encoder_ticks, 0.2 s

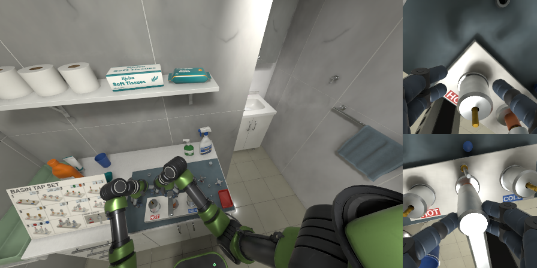R joints -36 13 111 28 -96 143, 426 89 1094, -4 -5 -100, -12 -99 5, 24, tips 0 -20 144, 12 22 146, -12 22 147. L joints 10 -4 118 36 -94 124, 458 225 1032, 0 0 -100, 58 -82 0, 52, tips 0 35 146, 12 -34 147, -12 -34 147. Torso joints 781. Base. Camera 115 -15 1792, 71 -14 -69, -19 -98 0
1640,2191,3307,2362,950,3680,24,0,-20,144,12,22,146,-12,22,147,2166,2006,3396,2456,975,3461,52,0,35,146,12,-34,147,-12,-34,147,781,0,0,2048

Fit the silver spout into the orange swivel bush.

1637,2198,3292,2349,950,3695,9,0,14,125,12,-11,131,-12,-12,130,2166,2006,3396,2456,975,3461,52,0,35,146,12,-34,147,-12,-34,147,781,0,0,2048
